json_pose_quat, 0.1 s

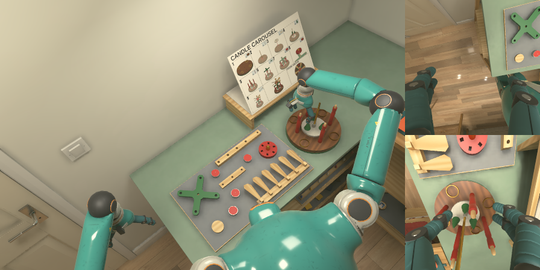R 513 -378 165, 3 -3 -100, 98 18 2, 73, tips 0 -46 146, 12 44 147, -12 45 146. L 270 418 314, 1 1 -100, 0 -100 -1, 126, tips 0 75 145, 12 -74 147, -12 -74 147. Base. Camera -161 193 1286, 56 -11 -82, -38 -92 -14
{"right": {"position": [0.513, -0.378, 0.165], "rotation": [0.018, 0.639, 0.769, -0.002], "gripper": 0.073, "thumb": [0.000, -0.046, 0.146], "index": [0.012, 0.044, 0.147], "middle": [-0.012, 0.045, 0.146]}, "left": {"position": [0.270, 0.418, 0.314], "rotation": [0.004, -1.000, 0.000, -0.003], "gripper": 0.126, "thumb": [0.000, 0.075, 0.145], "index": [0.012, -0.074, 0.147], "middle": [-0.012, -0.074, 0.147]}, "base": [0.000, 0.000, 0.000]}

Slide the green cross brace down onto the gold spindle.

{"right": {"position": [0.510, -0.358, 0.195], "rotation": [0.018, 0.639, 0.769, -0.003], "gripper": 0.074, "index": [0.012, 0.045, 0.147], "middle": [-0.012, 0.045, 0.147]}}
